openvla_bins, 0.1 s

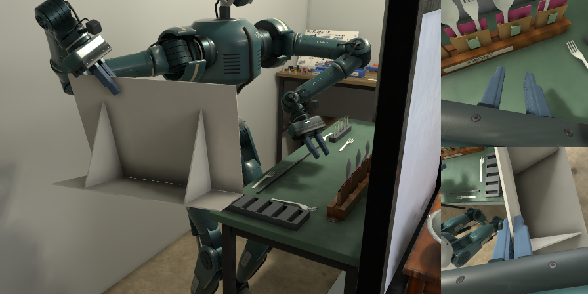R -245 -138 1054, 59 74 31, -31 56 -77, 3. L 323 18 1440, 41 82 -40, -90 29 -33, 27. Base. Camera 623, -1 -94 -34

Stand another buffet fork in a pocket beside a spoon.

128 128 128 128 128 128 0 117 128 132 135 139 134 75 128 128 128
